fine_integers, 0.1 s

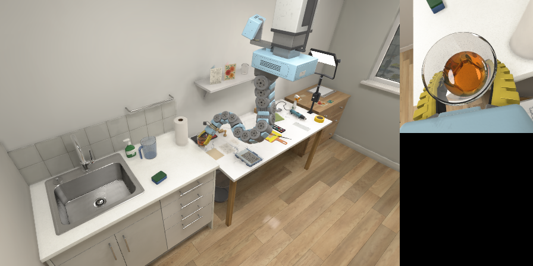R 388 303 266, 6 73 -68, 100 -8 0, 70. Base. Camera -758 1158 1361, 66 -48 -58, -59 -81 0
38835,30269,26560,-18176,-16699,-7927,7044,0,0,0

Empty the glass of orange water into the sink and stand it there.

38871,30265,26664,-18182,-16703,-7930,6084,136,6315,-17
